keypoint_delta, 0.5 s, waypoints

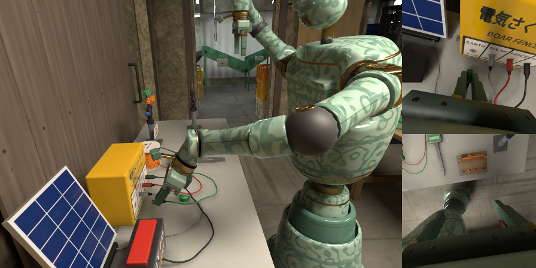R 165 67 1104, 0 100 0, -9 0 100, 110. L -139 433 590, -57 82 0, -1 0 100, 13. Base. Camera 499, -1 37 93, 100 4 0

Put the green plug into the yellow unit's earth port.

R500500501501501500501500500 L480506497500500489500500515 B500500500
